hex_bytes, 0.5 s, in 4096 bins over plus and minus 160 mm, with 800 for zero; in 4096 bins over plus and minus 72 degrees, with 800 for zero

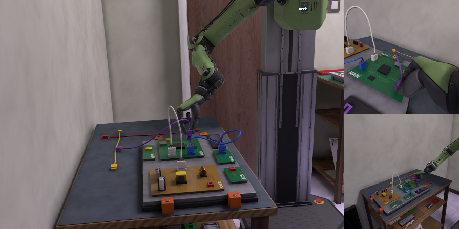R 39 426 1293, -1 93 -36, -99 -7 -16, 2, tips 16 35 124, 16 59 125, 7 45 63, -10 43 56. Base. Camera 1271, -1 27 96, 100 5 0

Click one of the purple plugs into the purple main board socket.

7E97EA86C7E97DE892FFF8008008008008008008018067F2800800800800800800
